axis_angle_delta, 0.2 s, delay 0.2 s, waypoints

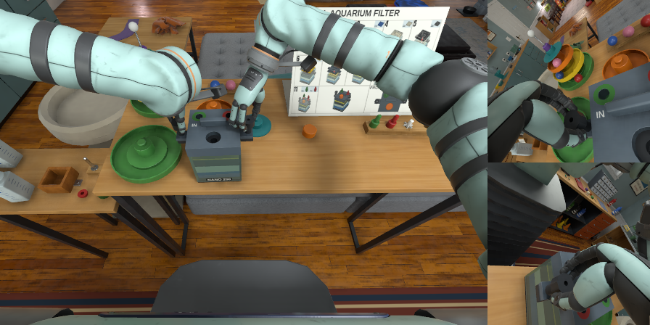R 441 -8 173, 0 0 -100, -73 68 0, 26, tips 12 19 105, 20 58 105, 5 58 106. L 434 149 173, 0 0 -100, -83 -56 0, 27, tips 13 -20 105, 20 -59 105, 6 -60 105. Base. Head 0 54. Camera 84 0 543, 55 0 -83, 0 -100 0

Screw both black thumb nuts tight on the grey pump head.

right position: -0.1 0.0 0.0; rotation: 0.01 0.01 -1.00 8.4; gripper: 0.9; thumb: 0.1 0.4 -0.1; index: 0.0 -0.6 0.0; middle: 0.0 -0.6 0.0
left position: -0.2 0.0 -0.1; rotation: 0.00 0.01 -1.00 8.3; gripper: 1.0; thumb: 0.0 -0.4 -0.1; index: 0.0 0.3 0.0; middle: 0.0 0.4 0.1
base: 0.0 0.1 0.0
head: -0.1 -0.1
